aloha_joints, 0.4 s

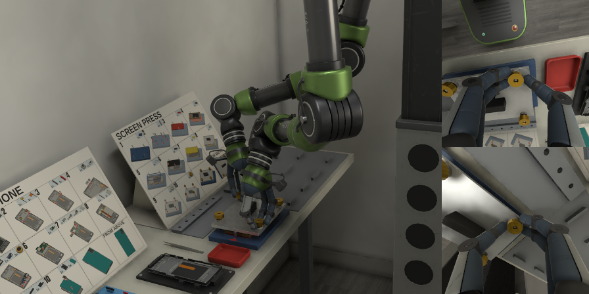R joints -25 7 68 36 -91 64, 393 -5 863, 0 -1 -100, 72 -69 0, 20, tips 0 -22 146, 12 16 146, -12 16 147. L joints -44 -17 91 -34 -96 -57, 277 117 863, 0 0 -100, 25 97 0, 20, tips 0 22 146, 12 -16 147, -12 -16 147. Torso joints 843. Base. Camera -354 1346 1599, 47 -80 -36, -87 -48 -8
[-0.774, -0.292, 1.590, -0.600, -1.670, -0.999, 0.16, 0.000, 0.022, 0.146, 0.012, -0.016, 0.147, -0.012, -0.016, 0.147, -0.433, 0.114, 1.181, 0.636, -1.588, 1.112, 0.16, 0.000, -0.022, 0.146, 0.012, 0.016, 0.146, -0.012, 0.016, 0.147, 0.843, 0.000, 0.000, 0.000]

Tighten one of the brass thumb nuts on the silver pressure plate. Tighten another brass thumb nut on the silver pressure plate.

[-0.783, -0.461, 1.704, -0.742, -1.019, -1.715, 0.00, 0.000, -0.004, 0.134, 0.012, 0.001, 0.139, -0.012, 0.001, 0.139, -0.456, -0.078, 1.399, 0.668, -0.972, 1.927, 0.01, 0.000, 0.004, 0.134, 0.012, 0.000, 0.140, -0.012, -0.001, 0.140, 0.843, 0.000, 0.000, 0.000]
